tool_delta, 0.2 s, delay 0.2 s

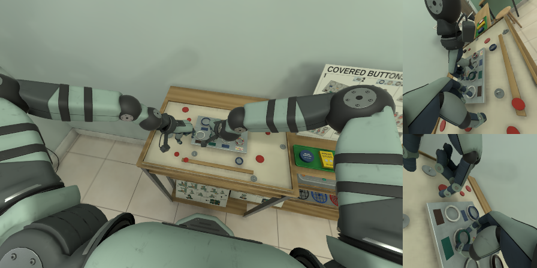R 53 583 368, 0 100 0, -25 0 97, 16, tips 14 19 105, 12 59 106, 6 38 53, -8 36 47. L -59 549 329, 2 100 -1, -87 1 -49, 27, tips 13 -12 105, 12 -66 105, 5 -36 62, -8 -34 55. Base. Head 10 57. Camera 624, 0 84 54, 100 0 0

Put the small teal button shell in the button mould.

R500499501500500500503t500497500i500503500m500500500r500500500 L500500500t500501500i500500500m500500499r500500500 B500500500
